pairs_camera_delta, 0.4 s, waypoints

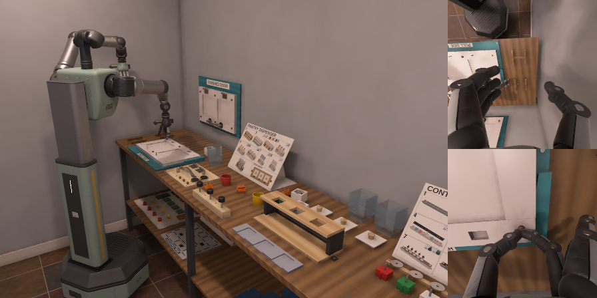R -431 -93 2599, 0 95 32, -55 -27 79, 0, tips 0 -8 144, 23 95 136, 0 4 145, -23 92 138. L -732 -485 2525, 0 95 31, -45 -28 85, 76, tips 0 48 145, 23 -46 147, 0 -46 146, -23 -46 147. Base. Camera 1619, 0 -95 -32

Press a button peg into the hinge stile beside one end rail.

R: position x=-1 y=+0 z=-2 rotation rx=-0.1 ry=+0.0 rz=+0.0 thumb thumb_x=+0 thumb_y=+17 thumb_z=-9 index index_x=+0 index_y=+2 index_z=-1 middle middle_x=+0 middle_y=-21 middle_z=-12 ring ring_x=+0 ring_y=+4 ring_z=-4 | L: position x=+0 y=-1 z=-1 rotation rx=+0.1 ry=+0.0 rz=+0.1 grip=+1 thumb thumb_x=+0 thumb_y=+0 thumb_z=+0 index index_x=+0 index_y=+0 index_z=+0 middle middle_x=+0 middle_y=+0 middle_z=+0 ring ring_x=+0 ring_y=+0 ring_z=+0 | base forward=+0 left=+0 turn_left=+0.0
